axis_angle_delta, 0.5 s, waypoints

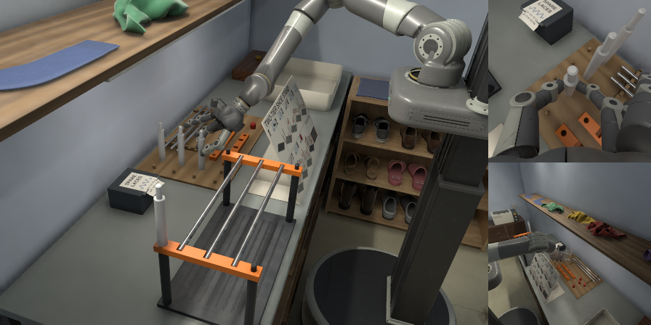R 716 146 95, 52 50 -69, 69 -72 0, 18, tips 0 -21 176, 30 121 160, 0 20 178, -30 119 162. Base. Camera 262 1267 820, 22 -81 -54, -95 -30 5

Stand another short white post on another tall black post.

position: 0.0 0.0 3.1; gripper: 0.2; thumb: 0.0 0.7 -0.2; index: 0.0 -1.5 1.0; middle: 0.0 -1.2 -0.3; ring: 0.0 -1.0 0.7
base: 0.0 0.0 0.0
